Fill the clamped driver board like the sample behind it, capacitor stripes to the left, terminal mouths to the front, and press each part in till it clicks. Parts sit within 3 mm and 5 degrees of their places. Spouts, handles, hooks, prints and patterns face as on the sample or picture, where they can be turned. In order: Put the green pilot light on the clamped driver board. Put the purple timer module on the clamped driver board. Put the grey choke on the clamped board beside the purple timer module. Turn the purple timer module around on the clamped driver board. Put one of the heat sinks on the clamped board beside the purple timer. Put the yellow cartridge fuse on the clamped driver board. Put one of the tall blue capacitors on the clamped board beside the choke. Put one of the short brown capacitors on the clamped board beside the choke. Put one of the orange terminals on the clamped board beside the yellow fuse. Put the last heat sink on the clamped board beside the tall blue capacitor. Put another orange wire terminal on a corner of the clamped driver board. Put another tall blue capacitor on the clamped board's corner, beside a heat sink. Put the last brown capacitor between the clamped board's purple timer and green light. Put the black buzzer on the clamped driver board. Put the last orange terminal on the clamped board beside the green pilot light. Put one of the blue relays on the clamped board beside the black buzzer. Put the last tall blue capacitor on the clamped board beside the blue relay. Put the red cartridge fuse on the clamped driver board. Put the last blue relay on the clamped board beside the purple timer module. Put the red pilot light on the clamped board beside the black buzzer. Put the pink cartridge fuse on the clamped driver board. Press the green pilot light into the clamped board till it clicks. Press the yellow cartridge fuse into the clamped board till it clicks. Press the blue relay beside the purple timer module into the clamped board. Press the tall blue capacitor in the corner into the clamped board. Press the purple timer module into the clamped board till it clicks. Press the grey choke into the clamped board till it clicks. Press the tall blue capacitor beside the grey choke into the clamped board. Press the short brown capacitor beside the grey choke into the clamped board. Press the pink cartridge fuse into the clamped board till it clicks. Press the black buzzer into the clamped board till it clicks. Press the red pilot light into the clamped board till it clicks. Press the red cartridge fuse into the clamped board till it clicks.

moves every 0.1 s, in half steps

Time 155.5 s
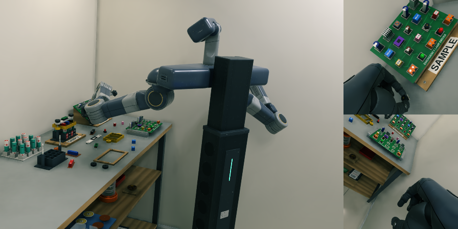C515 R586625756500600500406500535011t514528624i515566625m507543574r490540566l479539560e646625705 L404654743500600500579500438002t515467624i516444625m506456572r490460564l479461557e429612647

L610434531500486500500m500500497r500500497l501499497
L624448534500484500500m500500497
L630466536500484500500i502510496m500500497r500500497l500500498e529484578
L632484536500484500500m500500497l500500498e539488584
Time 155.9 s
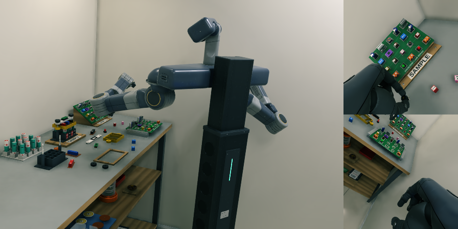C515 R586625756500600500406500535011t514528624i515566625m507543574r490540566l479539560e646625705 L429643750500600501585500448002t515467624i516444625m506456568r490460560l479460554e432608661

L631496535499484498500m500500497r500499497l500500498e551492588
L631500535499482498500e561492589
L631500535500482500500i501509497m500500497r500499498l500499499e572492588
L629502534498484501500e583496583
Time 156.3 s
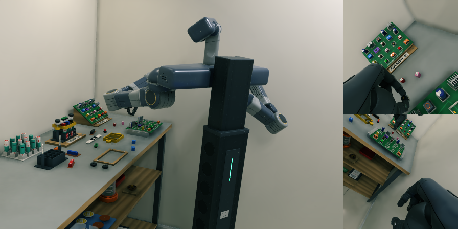C515 R586625756500600500406500535011t514528624i515566625m507543574r490540566l479539560e646625705 L458642759500600500591500459002t515467624i516444625m506456565r490459558l479460552e445606680

L620508532500484500500e587494574
L600528525500486500500t502489497m500499499r499499499l500499499
L573544518500490500500
L540544509
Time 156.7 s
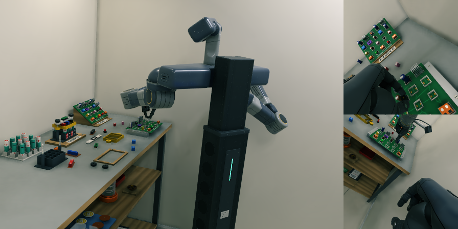C515 R586625756500600500406500535011t514528624i515566625m507543574r490540566l479539560e646625704 L480648765500600500595500469003t515467624i516444625m506455563r490458556l478459551e462607692

L515530503r500498499
L503514498
hold
hold
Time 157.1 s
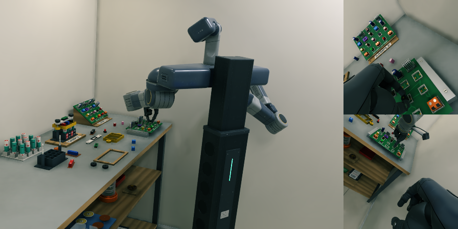C515 R586625756500600500406500535011t514528624i515566625m507543574r490540566l479539560e646625705 L483652765500600500595500469003t515467624i516444625m506455563r490457556l478459551e464609693

hold
hold
hold
L498498497
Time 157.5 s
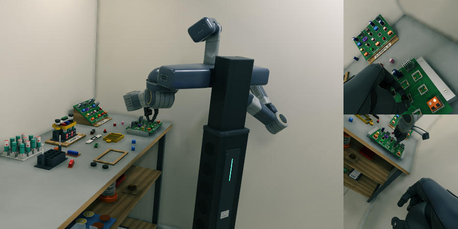C515 R586625756500600500406500535011t514528624i515566625m507543574r490540566l479539560e646625704 L483652765500600500595500469003t515467624i516444625m506455563r490457556l478459551e464609693

hold
L498498497
hold
hold
